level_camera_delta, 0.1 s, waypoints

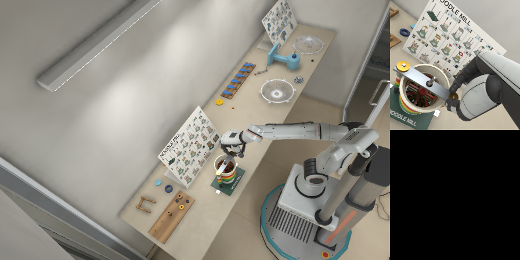R -6 1327 799, 0 100 0, -83 0 56, 5, tips 21 46 176, 26 81 176, 8 64 90, -14 59 80, -31 59 73. Base. Camera 1527, -13 80 59, 99 16 0

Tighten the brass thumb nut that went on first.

R500502505501551499495t504525491i501482493m501500499r500502499l501500500 B500500500
